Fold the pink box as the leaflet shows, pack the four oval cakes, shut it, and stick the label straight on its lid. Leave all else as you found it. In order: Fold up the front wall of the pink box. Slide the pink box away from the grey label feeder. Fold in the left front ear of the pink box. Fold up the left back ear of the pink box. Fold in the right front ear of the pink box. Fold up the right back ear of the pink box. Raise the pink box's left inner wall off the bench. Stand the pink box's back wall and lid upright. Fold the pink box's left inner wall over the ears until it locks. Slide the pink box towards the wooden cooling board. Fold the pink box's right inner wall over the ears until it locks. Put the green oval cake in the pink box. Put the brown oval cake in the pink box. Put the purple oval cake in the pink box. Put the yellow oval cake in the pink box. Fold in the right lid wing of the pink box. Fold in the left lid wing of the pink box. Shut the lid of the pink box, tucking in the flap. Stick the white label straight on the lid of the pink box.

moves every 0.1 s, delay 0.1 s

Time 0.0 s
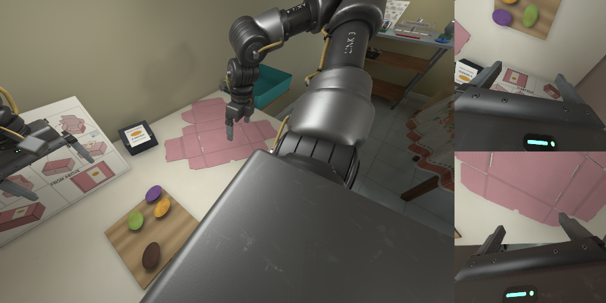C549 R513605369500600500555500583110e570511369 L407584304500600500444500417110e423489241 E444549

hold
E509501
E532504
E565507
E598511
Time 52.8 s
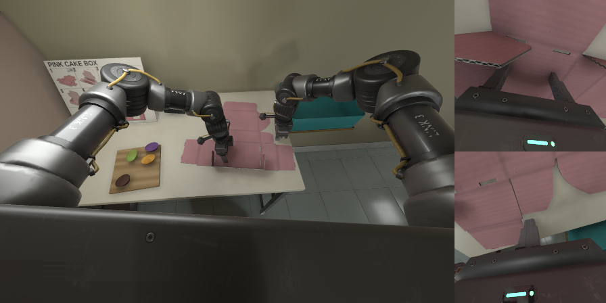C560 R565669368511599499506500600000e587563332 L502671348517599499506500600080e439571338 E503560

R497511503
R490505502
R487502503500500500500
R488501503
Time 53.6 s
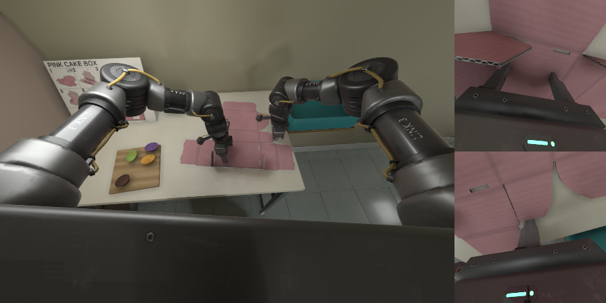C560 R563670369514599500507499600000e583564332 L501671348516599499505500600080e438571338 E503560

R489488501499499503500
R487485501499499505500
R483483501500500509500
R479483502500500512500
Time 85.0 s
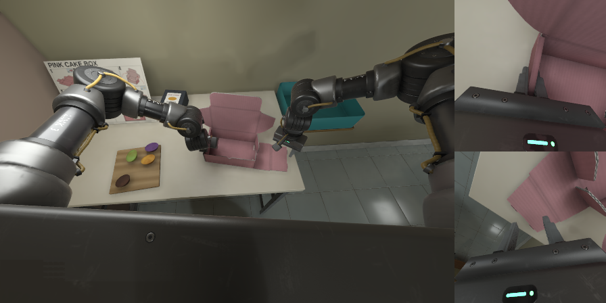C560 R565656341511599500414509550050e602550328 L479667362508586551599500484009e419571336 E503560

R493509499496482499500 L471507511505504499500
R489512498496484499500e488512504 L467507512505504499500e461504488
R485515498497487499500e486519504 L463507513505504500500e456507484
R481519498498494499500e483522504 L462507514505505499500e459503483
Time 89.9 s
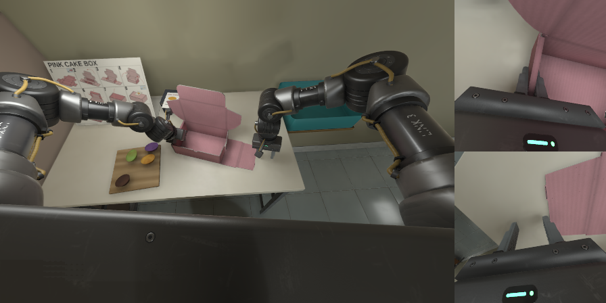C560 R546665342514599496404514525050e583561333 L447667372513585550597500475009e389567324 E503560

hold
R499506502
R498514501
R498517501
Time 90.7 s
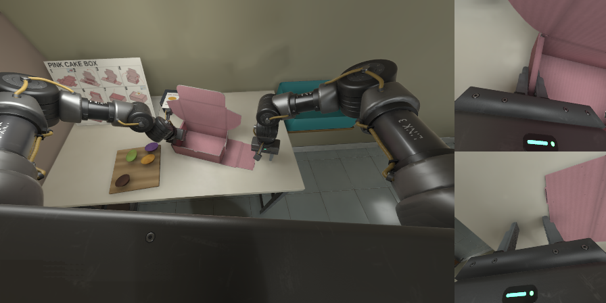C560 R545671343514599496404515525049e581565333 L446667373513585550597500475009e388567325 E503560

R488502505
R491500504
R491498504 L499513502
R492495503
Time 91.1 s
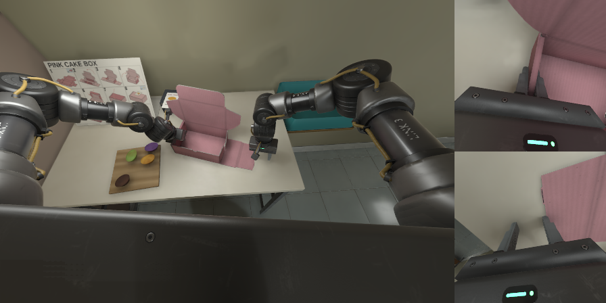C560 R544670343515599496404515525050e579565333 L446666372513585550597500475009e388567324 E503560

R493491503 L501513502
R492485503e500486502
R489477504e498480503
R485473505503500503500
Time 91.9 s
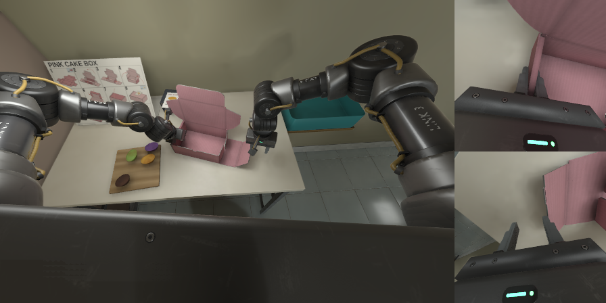C560 R536654345508599513403505525050e581553334 L446666373513585551597501475009e388567324 E503560

R478498512518500503500
R483506512518500500500
R489513511517500498500
R488505512517501499500
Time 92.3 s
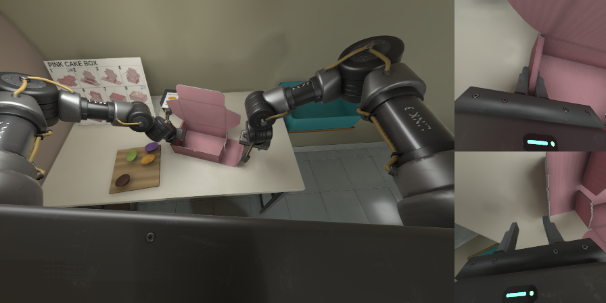C560 R530655349507592537403497526050e573556334 L446666373512585551597501475009e389567324 E503560

R480487515518501501500
R473478516516501506510
R470484514511501513500e497496500
R472496511506500517525e514503500
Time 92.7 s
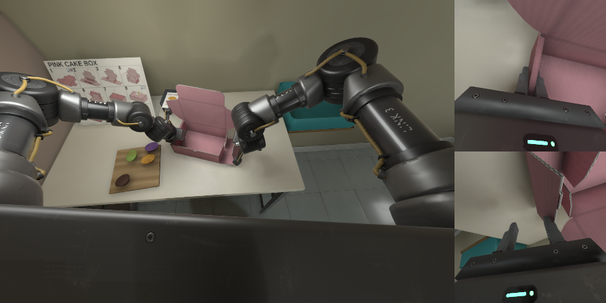C560 R520649354500583556405483525060e566556335 L446666373512585551597500475009e389567325 E503560

R477506509505500519500
R479512508505500519500
R478514508505500519500
R479509509503500514479
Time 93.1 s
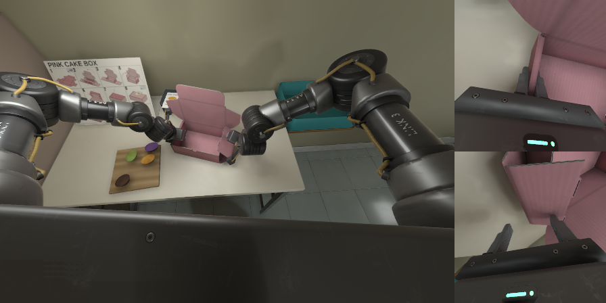C560 R510652356478575562413456523078e577564333 L446666373512585551597501475009e388567324 E503560

R482501508501500507500
R481496508501500502476
R480497507
R485499505
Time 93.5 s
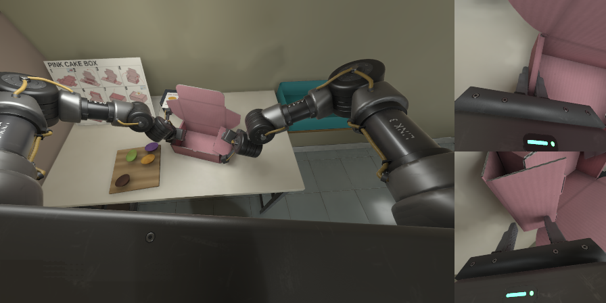C560 R503651358474572564416450522054e575565333 L446666373512585550597501475009e389567324 E503560

R493501503
R497502502
hold
hold
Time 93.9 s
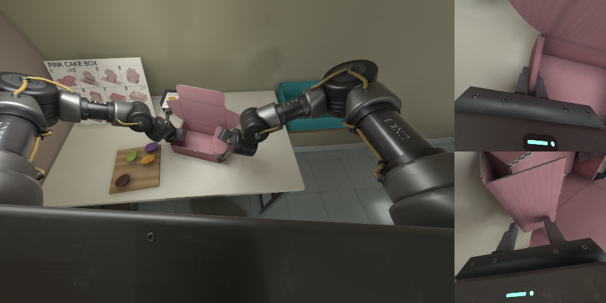C560 R501651359474572564416450522054e573566333 L446666373513585550597501475009e388567324 E503560

R498503503499499499500
R490504506498499496500
R482506508497500492500
R481511507497500488500
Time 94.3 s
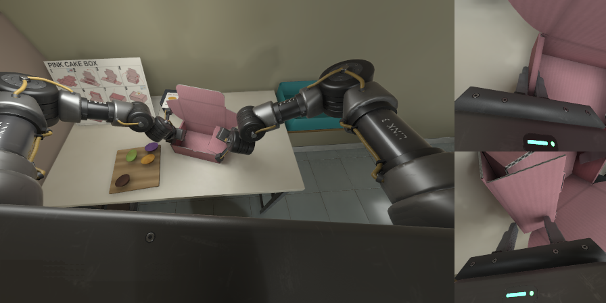C560 R497652360477575562414455523054e566566333 L446666373512585550597501475009e388567324 E503560

R486516506496500485500e455504496
R492518504495500483500e455504494
R495518503495500482496e456505492
R497519502494500482500e458508489
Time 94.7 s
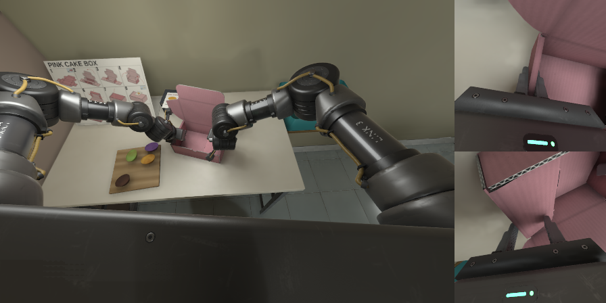C560 R495657361497582558405479525051e548567331 L446667373512585550597501475009e388567325 E503560

R498518501494500483490e462509488
R501518501496500487500e471510489
R501518501497500493490
R505515501498500497485
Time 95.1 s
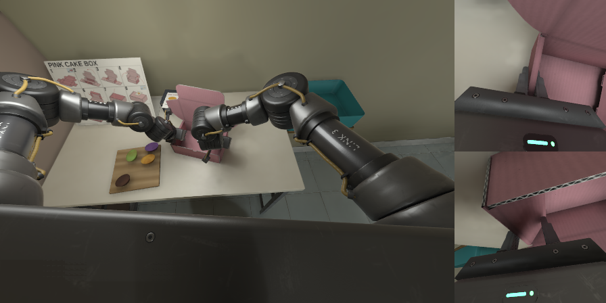C560 R496662361514583553403500526033e537570327 L446667373512585551597501476009e389567325 E503560

R505512500499499500476
R504510501
R504510501499500500490
R500510502498501499494
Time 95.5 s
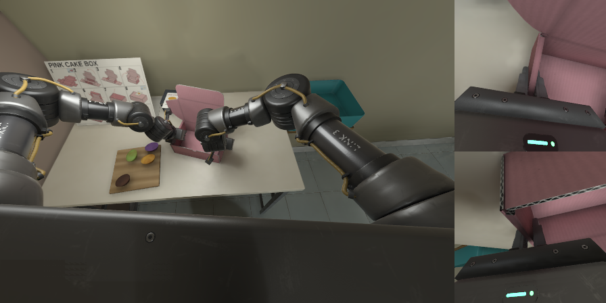C560 R499663360513583554403499525011e539571328 L445667373512585551597501475009e388567325 E503560

R500510502498500499494
R499509502499500499494
R498507503499500500495 L504513501
hold
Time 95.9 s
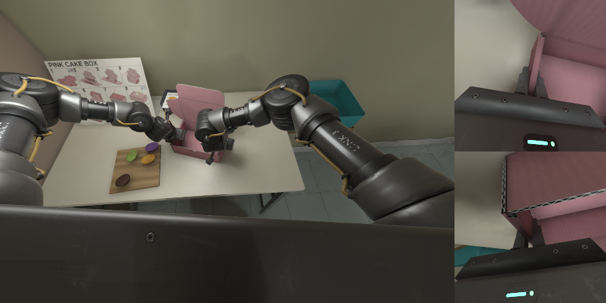C560 R499664360514584553403500525009e539571328 L446667373512585551597501475009e388567325 E503560

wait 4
R499512502 L502513502505501498500
R499516502500500500508 L501513503505500498500
R499520502
R500525502e501519495
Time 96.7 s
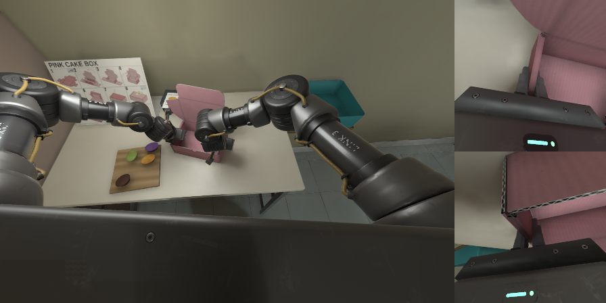C559 R499664360514584553403500525010e538572328 L445667374512585551597501475009e388568325 E503560

R500523503e503521495
R500523503e503520495
R500522504501501500500
R500520504502501500510 L501513504505500498511
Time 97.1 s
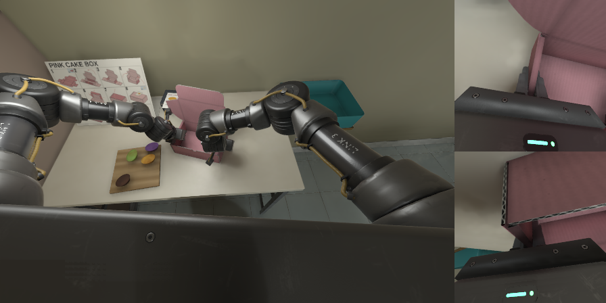C559 R498667360513585551403500525010e540575328 L445667374512585551597501475009e388568325 E503560

R500513504 L501511504
R501503505505501498514 L501507503505500498525
R501494506 L501500503
R501488505 L501493503
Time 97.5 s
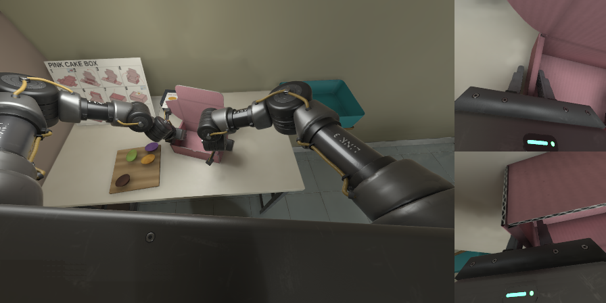C560 R499666358513586549403500525034e541574327 L446666372512585551597501476034e388567324 E503560

R500490503 L501493503
L502495501
R501499500
hold
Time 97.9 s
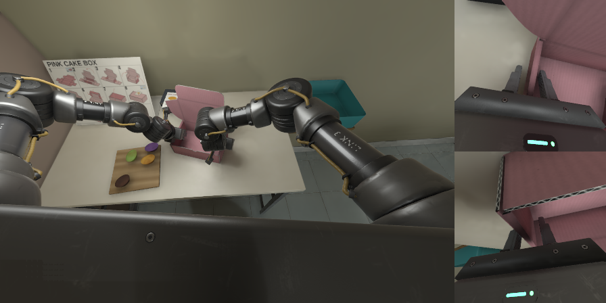C560 R499663359514584552403500525034e541573326 L446664372513583554597500475034e387567322 E503560

R501501500500500500500
hold
hold
R500500500 L500500499
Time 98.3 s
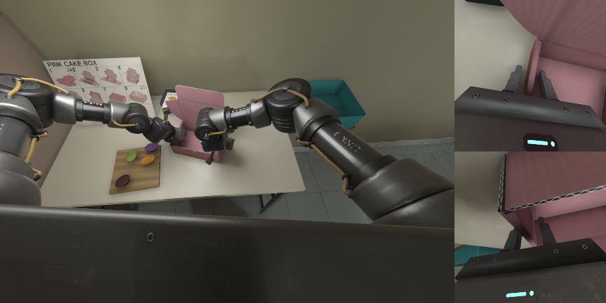C560 R499663359514584552403500525034e541573326 L446664372514583554597500475034e387567322 E503560

hold
hold
hold
R500493497 L499485495
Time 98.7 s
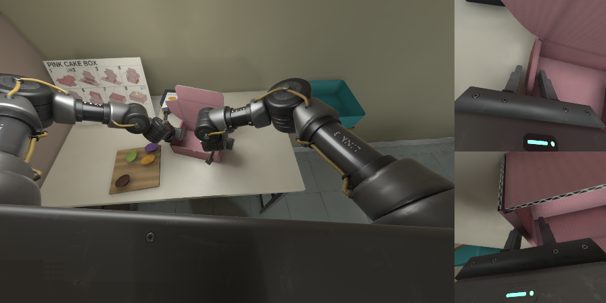C560 R499663359514584552403500525034e541573326 L446664372514583554597500475034e387567322 E503560

R499485495 L498469489
R498480493e497484503 L497461487
R498480492e493477503 L495464486e489472496
R498479493e491472502 L483477484499499500500e482480489
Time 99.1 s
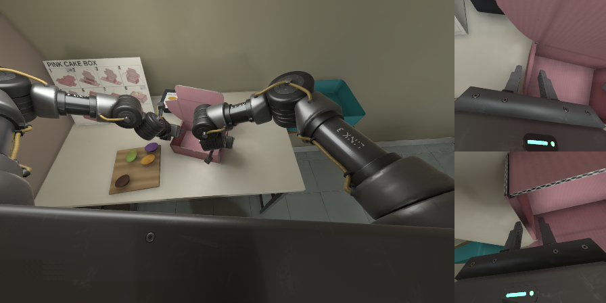C560 R499656356514584553403500525034e540566328 L445650367514583555597500475034e381557320 E503560

R499479494499502501500e493471502 L471491482497499500527
R500478494497511509500e502467504 L460499478493497501500
R502478494495520517521e513464506 L456499476489495501500
R507479495493527521500 L454498474487494501500
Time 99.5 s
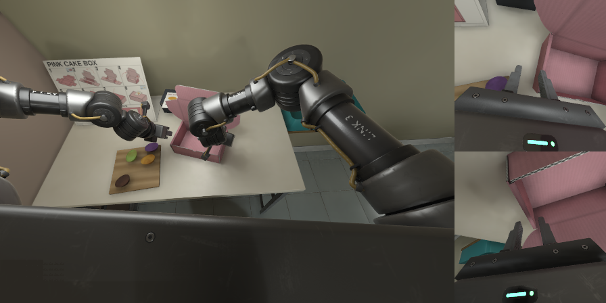C560 R499646354511587548409490539034e541552329 L430647358511587547598499480050e371552310 E503560

R511480495491531523500 L453498473486493502500
R515482497489533522500e542480508 L451498472486493503500e476496470
R518484499489533521500e544482506 L450499472486493503500
R518486500488533519500e547492504 L450499473486492503500
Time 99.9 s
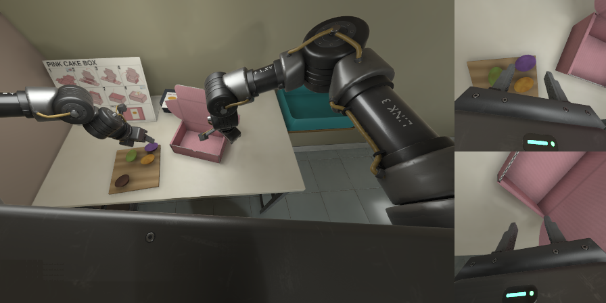C560 R504638352500595532443474578055e557545333 L409646346505595530599498490061e360549297 E503560

R519489500487534517500e548504503 L456501476487493503500
R520490501486534515500e544506500 L467511483491495502500
R521492502485534514500e541507499 L477521491496498501500
R519493501484534512500 L487519496
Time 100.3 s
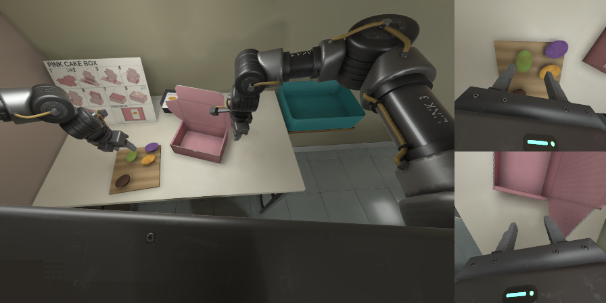C560 R512634353490598515493485599055e576547333 L394650339501599517600500497061e356550291 E503560

R517490502484533511500
R511497499489521506500
hold
R500500499
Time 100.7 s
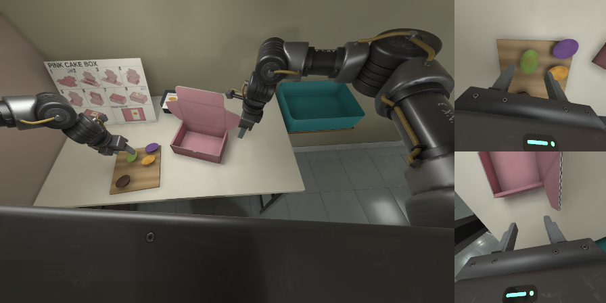C560 R517633353483598504525501597055e584550332 L393653339501598517600500497061e356551291 E503560

hold
hold
hold
R502500499 L501499499
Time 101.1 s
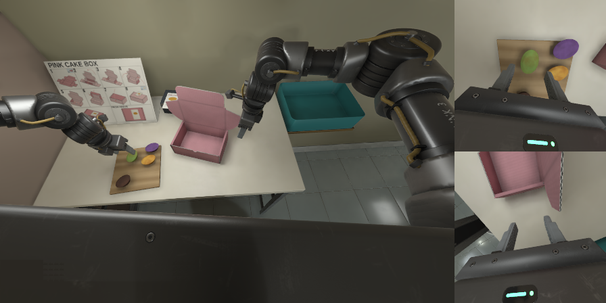C560 R517633353483599504525501597055e585550332 L393654339501598518600500497061e356551291 E503560

R502499498 L501499499
R501499498
hold
hold
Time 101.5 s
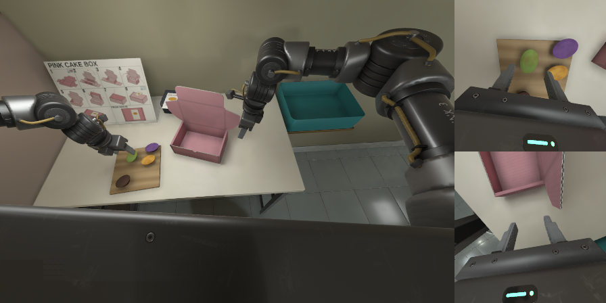C560 R517633352483599504525500597055e585550332 L393653339501598518600500497061e356551291 E503560

hold
L499507502500502500497
L497516504500504500496
L497523505500505500500e504517504
L498526505500504500500
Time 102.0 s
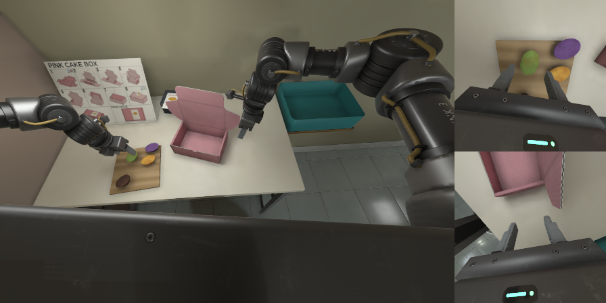C560 R517633352483599504525500597055e585550332 L392658340501599517600500493057e357554292 E503560

L499524504500502500497
L500520503
L501511502500500500497
hold
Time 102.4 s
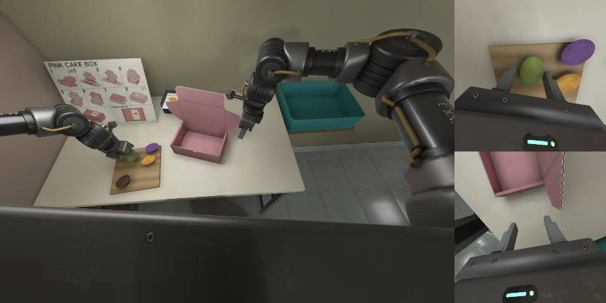C560 R517633352483599504525500597055e585550332 L392668341502599517600500490051e359559295 E503560

L500500500501500500497
hold
L500500499500500500497
hold
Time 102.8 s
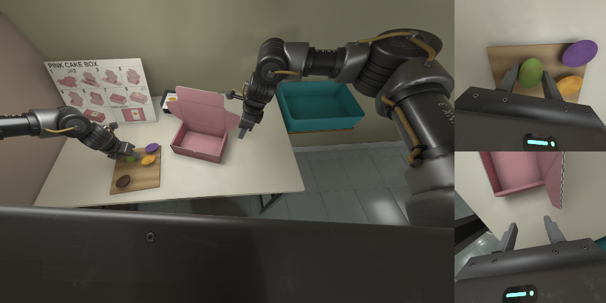C560 R517633352483599504525500597055e585550332 L392668341502598517600500490045e359560295 E503560

L501499500500500500497
hold
L500500500
L500500500500500500497
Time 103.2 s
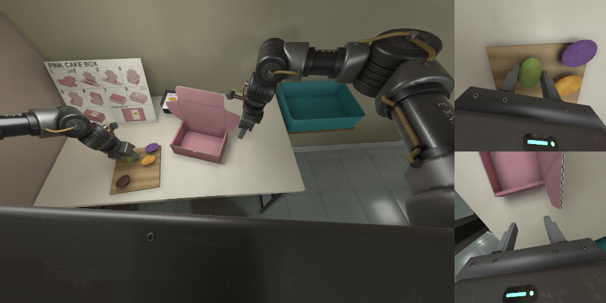C560 R517633352483599504525500597055e585550332 L392668341502598517600500490043e359559294 E503560

L500500500
hold
hold
L500480498500500500497
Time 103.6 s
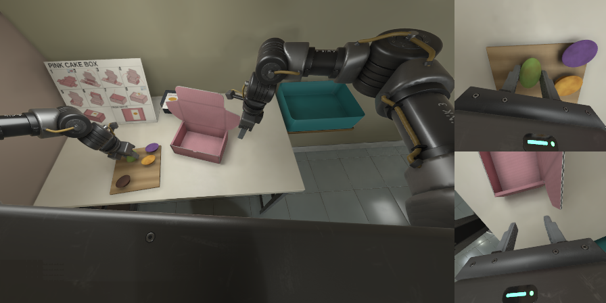C560 R517633352483599504525500597055e585550332 L392668341502598517600500490040e359560295 E503560

L503462496500500500496
L516460496
R501500499 L530469498500501500500
L543481501499502500500e516491526
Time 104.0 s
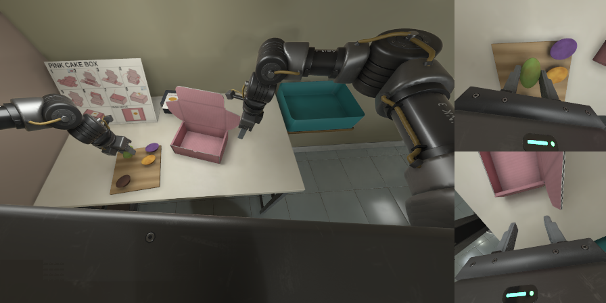C560 R518633353483599504525500597055e585550333 L399653341502598518599500490037e358554294 E503560

L550491503499502501500e525494537
L553495504500503501500e530499539
L554495503500503500500e532498539
L556495502500503499500
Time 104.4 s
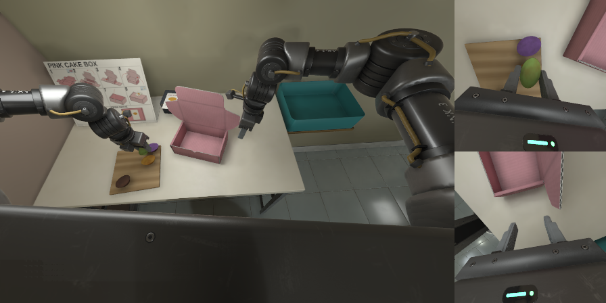C560 R518633352483599504525501597055e585550332 L420650342502598517599500486037e369552309 E503560

L556494503500503500500
L558495503500503500500
L558495503
L558495503499502500500e552496533
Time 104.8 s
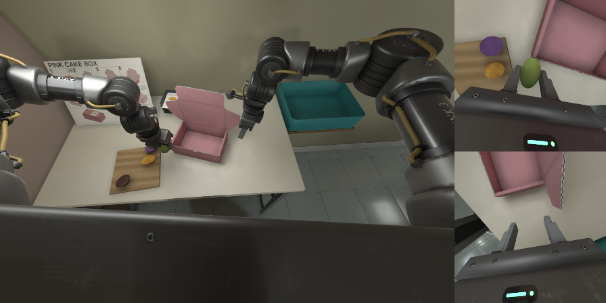C560 R517632352483599504525500597055e585550332 L444648343503598517598500483037e388552325 E503560

L557494503500503500500e554496528
L556494503500503500500e552497524
L555496503500503500500e552499520
L552500504500503500500e550502515
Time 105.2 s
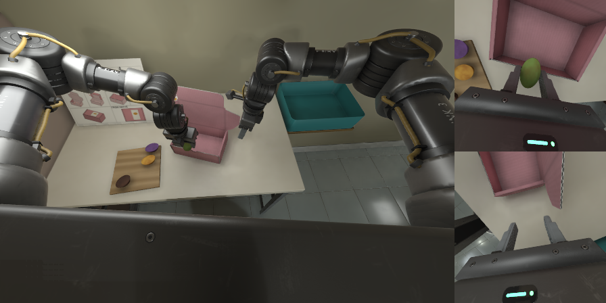C560 R517633352483599504525500597055e585550332 L468646345503599517598500479037e411551335 E503560

L547508504e545508511
L531524505500502499500e530518505
L515539505
L504547506
